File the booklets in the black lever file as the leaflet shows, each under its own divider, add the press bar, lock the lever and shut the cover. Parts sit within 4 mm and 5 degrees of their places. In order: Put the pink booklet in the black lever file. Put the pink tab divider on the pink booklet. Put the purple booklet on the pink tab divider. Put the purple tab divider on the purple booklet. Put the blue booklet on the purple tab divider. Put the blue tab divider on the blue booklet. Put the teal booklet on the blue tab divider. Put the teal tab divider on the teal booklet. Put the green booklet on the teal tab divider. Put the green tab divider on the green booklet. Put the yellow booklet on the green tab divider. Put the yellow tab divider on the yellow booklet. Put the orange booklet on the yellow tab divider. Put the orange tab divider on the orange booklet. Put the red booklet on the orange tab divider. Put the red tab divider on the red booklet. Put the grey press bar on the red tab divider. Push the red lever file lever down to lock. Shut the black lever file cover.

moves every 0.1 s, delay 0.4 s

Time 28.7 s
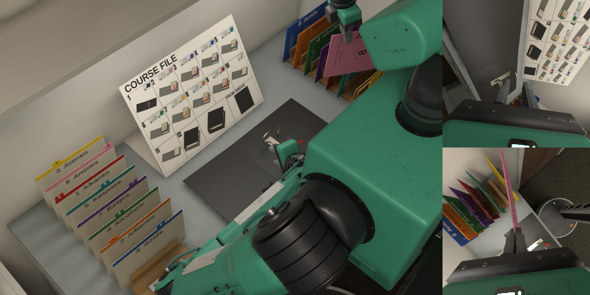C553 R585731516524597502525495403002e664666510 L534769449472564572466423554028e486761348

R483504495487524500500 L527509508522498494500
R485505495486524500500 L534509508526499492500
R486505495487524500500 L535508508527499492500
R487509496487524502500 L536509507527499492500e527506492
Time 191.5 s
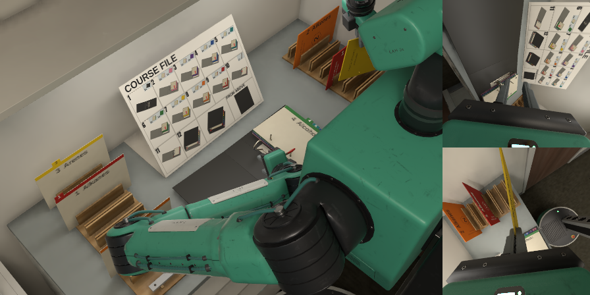C553 R593732513524597507533499406002e675675503 L526770443472563572467423555028e457734366

R475505497487524500500 L533510508526498492500e527525495
R475506496487524501500 L534510508527498492500e531525498
R478511495488524503500 L534510507526498492500e533524500
R481515495488524505500 L534510506526499492500e536524502
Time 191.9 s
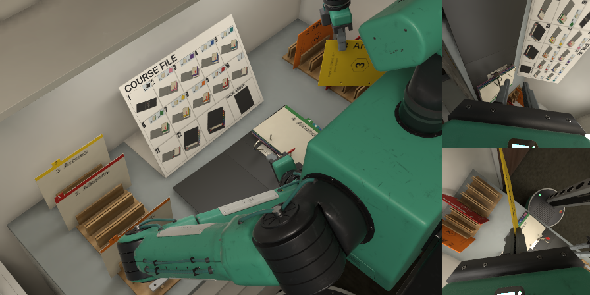C553 R580733510522596481497481402002e662679511 L534772445474550582462416539028e462739364

R483520494489525507500 L535509506527499492500e540522505
R484523495489525508500 L534509506527498492500e544520508
R485524495490525508500 L534509505526498492500e547517511
R484526495490524508500 L532509505525499492500e549514513
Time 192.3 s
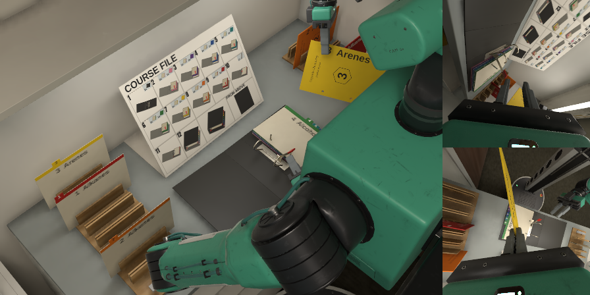C553 R569738509506589455461460417002e657682513 L550777449475515596449414501028e479753363

R482530494491521508500 L525505507520499493500
R479535494493518507500 L516502511515499495500
R480534493496511504500 L505497516508499497500
R483528494 L496494519503500499500
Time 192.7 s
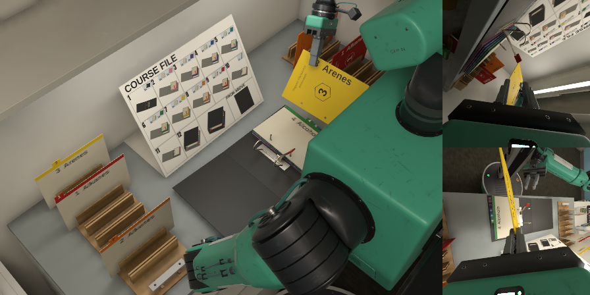C553 R562749508478580444441443442002e661685510 L564782452473481594440426468028e499760367

R489516495 L495495513
hold
R501499498
hold
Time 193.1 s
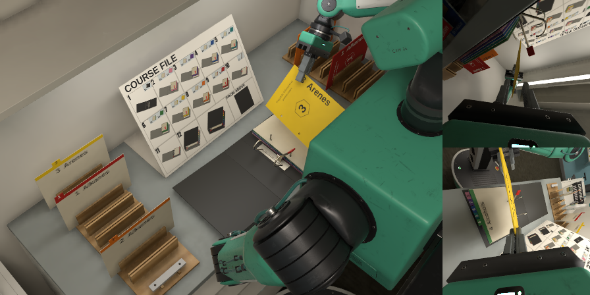C553 R554763506463574444436436458002e658692510 L567781459470469590437435457028e508761372

hold
hold
L494496511
L490493523501500500492
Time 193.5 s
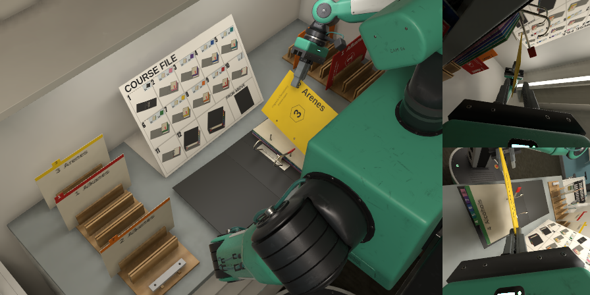C553 R553764506463574444436436457002e657693510 L567781460471469591437435458028e507761372

L489492527e498491517
L492492523500500500480e498492516
L495494513
hold
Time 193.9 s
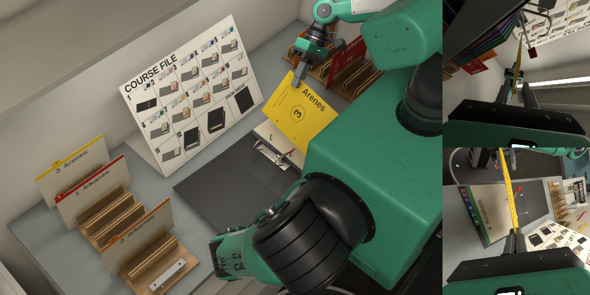C553 R553764506463574444436436457002e657693510 L565780463471469590437435457026e507760373

hold
hold
hold
hold
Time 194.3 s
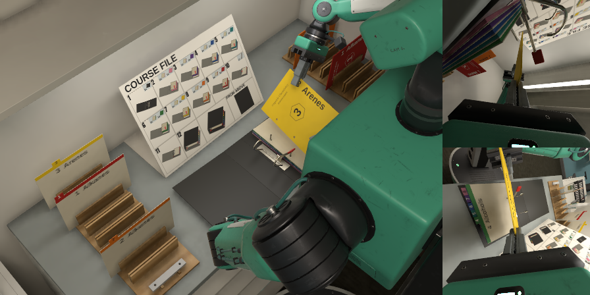C553 R553764507463574444437436457002e657692510 L563778471471469590437435457002e506758378

hold
R501501495500499499528
hold
R500500495500500500500
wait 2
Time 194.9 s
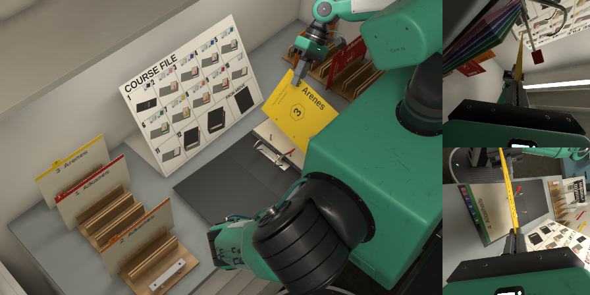C553 R553764507463574444437436457002e657692510 L563778471471468590437435457002e506758378

R500499499
R501497501500500500540 L501500498
R505489507500500500540 L504505498498499504500
R509481511501500499540 L508509497494497509500
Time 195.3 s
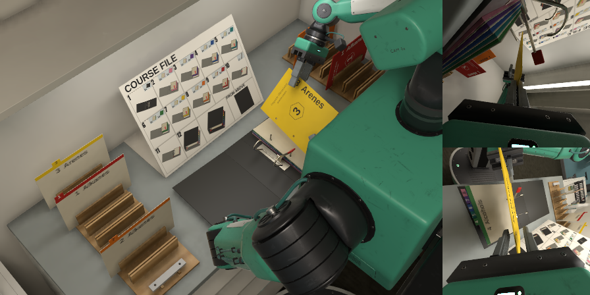C553 R553764505463574444436436457030e657693510 L562778471471469590437435457002e506757378

R506483503506497496540 L508512498490496514500
R498492489511494492538 L506513499487496517500
R490503475515491489500 L502513500485495519500
R485510467517490487500e469503512 L500512501484494519500e501499502
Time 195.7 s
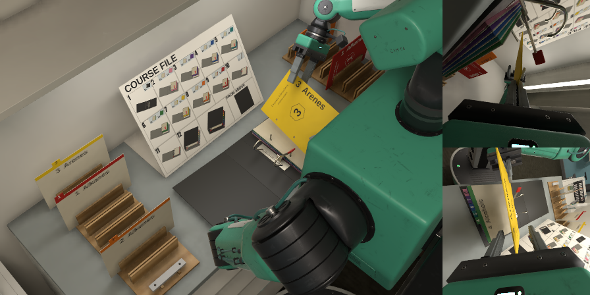C553 R555761509463575444436436457072e659691510 L564780471471471591442430459002e508758378

R484513465518490486500 L500512502483494519500e502498504
R484515466518491487500 L501512502484495520500e503499504
R483523467514493491500 L500512500485496519500e503500502
R482529470509495494500 L499512498486497517500e502500501
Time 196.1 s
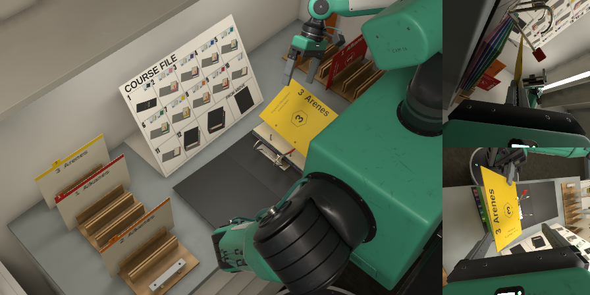C553 R552761500481588457434456439110e652690513 L565786472470483594466410473002e509758377

R484529477 L499509497489498512500e500499500
R488523485501499499500 L499507497492499508500
R494513492 L499504498496500505500
hold
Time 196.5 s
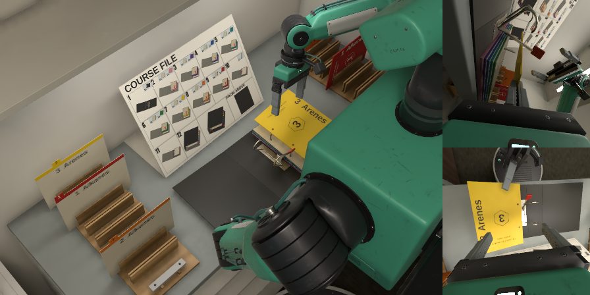C553 R546769489498596474436478426110e639694517 L565791472467495594490401491002e509758378

hold
hold
hold
L499500497
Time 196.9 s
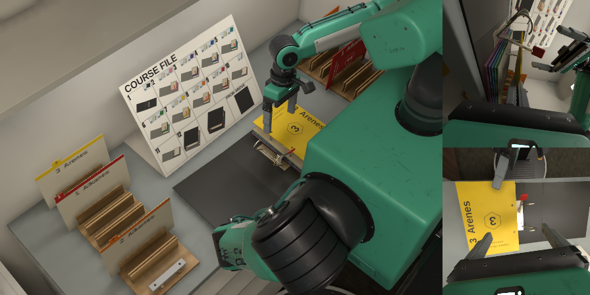C553 R541777484500597476437481425110e629700517 L565794472467501594501400501002e509758378

L498501496500501499500
L499501496499501498500
L499501498498500498500
L500501498497500497500
L501502498496500496500
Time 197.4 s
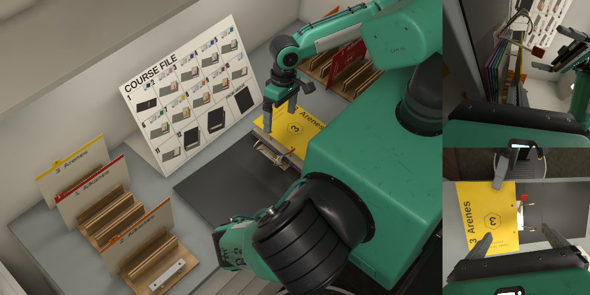C553 R541777484500597476437481425110e629700517 L565794471467501594501400501002e508758378

L501501499497500497500
L500500499
hold
L500499499501500500500
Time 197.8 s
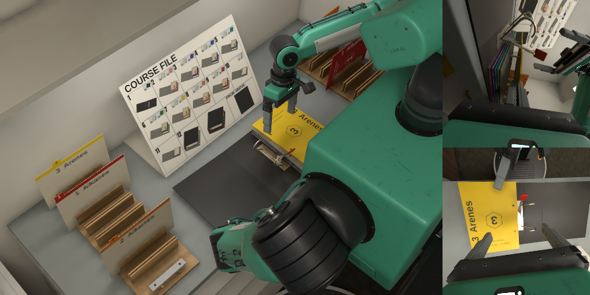C553 R541777484500597476437481425110e629700517 L564795471468506594497400505002e507759376

hold
hold
L500502498
L499505499500500500514
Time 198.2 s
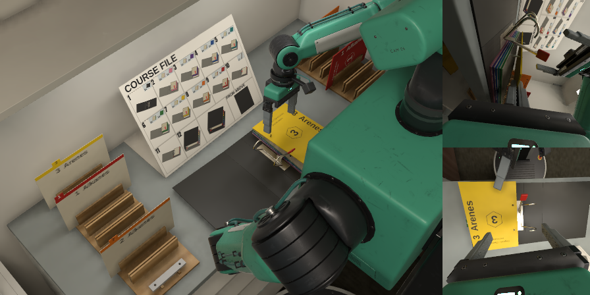C553 R541777484500597476437481425110e629700517 L565796471468509594495400508002e507759376

L499504499500500500506
L500500499
hold
hold
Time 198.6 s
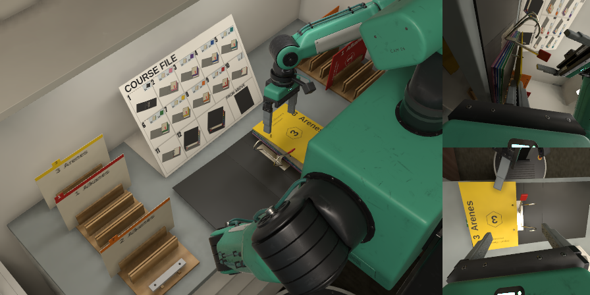C553 R541777484500597476437481425110e629700517 L564797471468509594495400508006e508759376

hold
R500499498501500500460 L501499496
R501499499502498501460 L504497487
R503498500503494502460 L508494476500500500504
R506498501505491503460 L510491470e496504490
R507498502507489503467 L508489470500500499520e495503491
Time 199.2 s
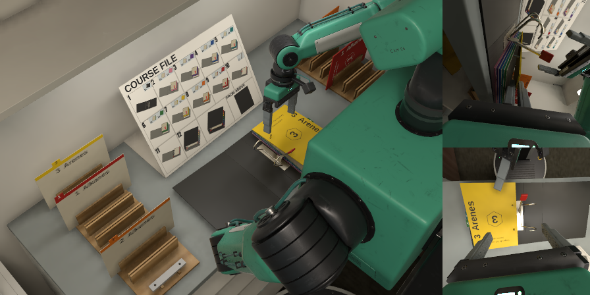C553 R541777484500597476437481425099e629700517 L565797471468509594495400507006e508759376

R508497503509487504500 L499488478496498496500
R508497504509486505500 L489489484491497493500
R509497504509485505500 L481486484487495489500
R509497503509485505500 L475483480484494486500e475499482
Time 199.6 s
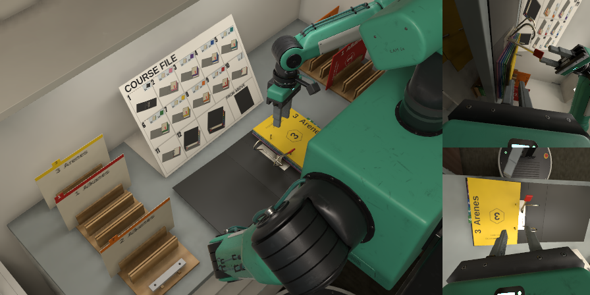C553 R543777485499598483447485417028e631699517 L568794460468509594494400508031e506761372

R508497502510484505500 L469480478481493484500e472497480
R508497503510484505500 L463479477481493484500e470496479
R508497503510485505500 L455480478483494487500e465492478
R509497503509485505500 L447480480485495490500e459487478
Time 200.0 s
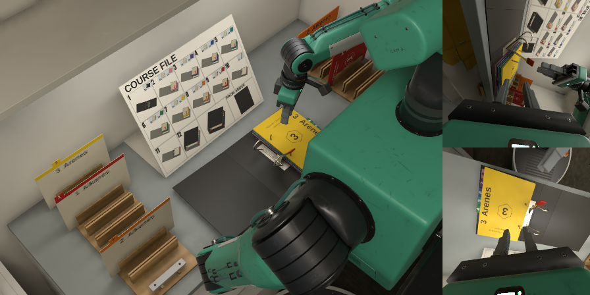C553 R547776487495600493464492407028e634697517 L563790454465527590482404522030e501761367

R509496503509485505500 L443480482486496492500e457482478
R509497503509485505500 L442481482487497493500e457479478
R508497502510484505500 L441481482488497493500e457475477
R508496502510485505500 L442481482488496493500e459473477
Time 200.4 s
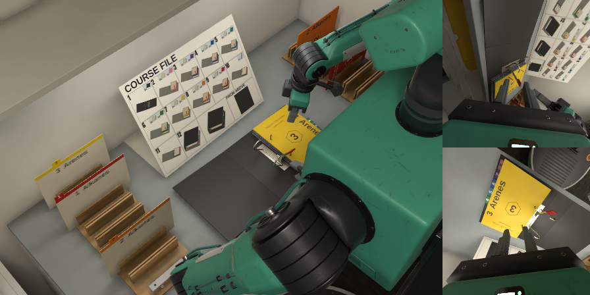C553 R550775489486599507489505401028e641695516 L543780444467559574458421545030e483758355

R508496502509485505500 L443481482487496493500
R508496503509485505500 L443480482487497493500
R508496502510484505500 L442480483487497493500
R508496502510484505500 L441481484487497493500
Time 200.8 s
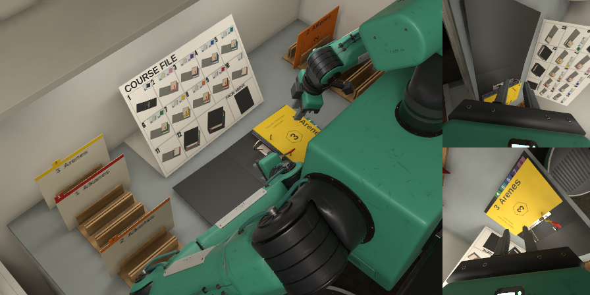C553 R554774490478596515509518402028e647693514 L521773438471573562449433555030e469750348

R508496502509485505500 L441484489488497494500
R509496502509485505500 L439486495488497495500
R508496501509485505500 L439490504489497497500
R508497502510485505500 L440494512491497499500
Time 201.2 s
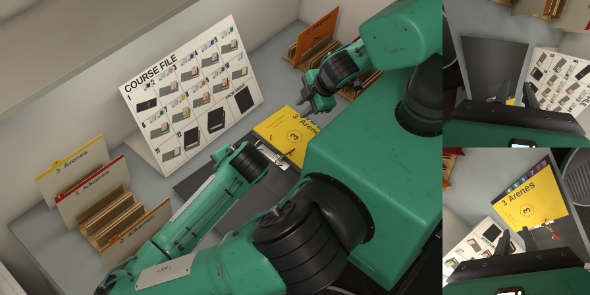C553 R557773492466591523531534411028e657690511 L494763431478587543440453564030e451734335

R508497502510485505500 L441498520492497501500
R509496501509484505500 L442500524493497503500
R508495501509484506500 L443501527493497503500
R508495501509485506500 L444502527494498503500
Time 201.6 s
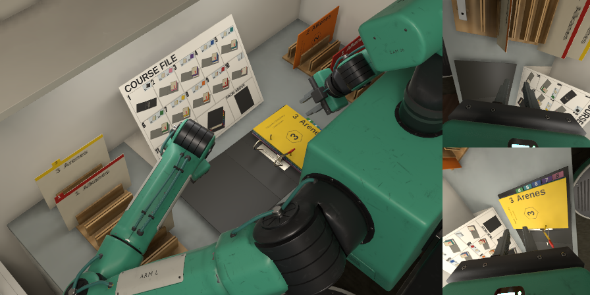C553 R560772493454585526546548425028e666687507 L468759432481594528435466568030e442723333

R508496501509485505500 L443502527494498503500
R508496500509486505500 L444502526494498504500
R507496500508487504500 L444501527494498504500e500484538
R506497500506489503500 L447501526494498503500
